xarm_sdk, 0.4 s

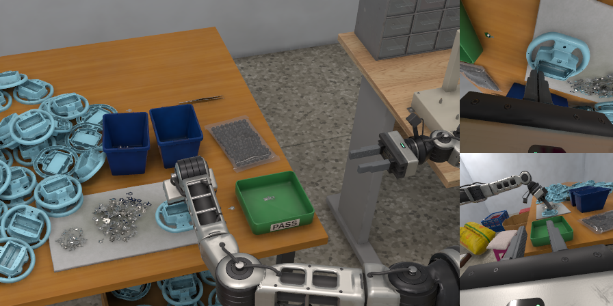R 489 103 134, 0 100 0, 100 0 0, 38. L 560 488 50, 50 -9 -86, 0 99 -11, 1. Camera -650 806 1304, 71 -24 -66, -30 -95 3
right.set_servo_cartesian([489.5, 103.2, 133.7, 55.6, -89.7, -145.8])
right.set_gripper_position(290)
left.set_servo_cartesian([559.5, 487.9, 49.9, -173.0, 30.0, -176.7])
left.set_gripper_position(4)

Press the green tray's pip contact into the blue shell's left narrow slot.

right.set_servo_cartesian([489.4, 103.2, 133.7, 52.5, -89.7, -142.7])
left.set_servo_cartesian([559.8, 485.5, 50.4, -178.3, 30.1, -179.4])
left.set_gripper_position(1)
